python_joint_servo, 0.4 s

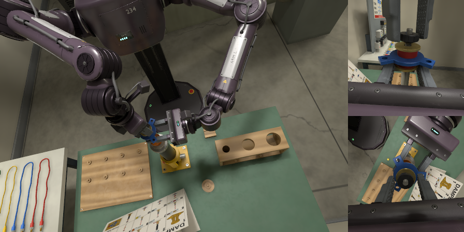R joints 137 2 -133 71 -64 62 -145, 552 -33 1195, -5 9 -99, 86 52 1, 43. L joints 90 38 -114 84 23 50 -89, 552 -34 1133, -10 -99 -3, -99 10 0, 40. Torso joints 766. Base. Camera 820 118 1745, -44 -8 -89, 25 94 -21
right.servo_j([2.398, 0.031, -2.321, 1.231, -1.108, 1.081, -2.527])
right.gripper.move(0.043)
left.servo_j([1.570, 0.666, -1.987, 1.463, 0.410, 0.868, -1.556])
left.gripper.move(0.040)
torso.move(0.766)
base.move(0.000, 0.000, 0.000)

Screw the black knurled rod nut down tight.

right.servo_j([2.498, -0.059, -2.458, 1.302, -0.903, 1.115, -2.787])
right.gripper.move(0.018)
left.servo_j([1.570, 0.665, -1.987, 1.460, 0.408, 0.870, -1.554])
left.gripper.move(0.031)
